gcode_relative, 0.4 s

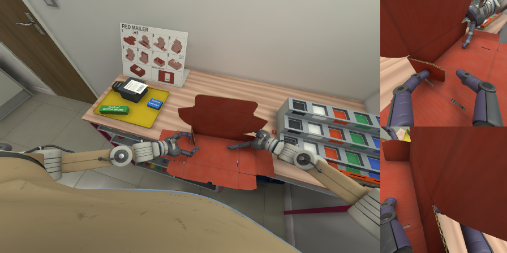R 500 -93 927, 46 82 -34, 86 -32 39, 60, tips 0 -97 132, 0 -21 117. L 368 96 927, 61 -64 -47, -72 -69 0, 55, tips 0 34 146, 0 -38 147. Base. Head 17 57. Camera 78 22 1530, 52 16 -84, 29 -96 0

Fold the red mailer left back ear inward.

T1 G91 G1 X0.0 Y-0.7 Z-0.1 A0.0 B0.0 C0.0 S44.6
T2 G91 G1 X25.2 Y-30.2 Z-0.9 A0.0 B0.0 C0.0 S42.1
T2 M100 (index) 0.0 3.4 -0.7
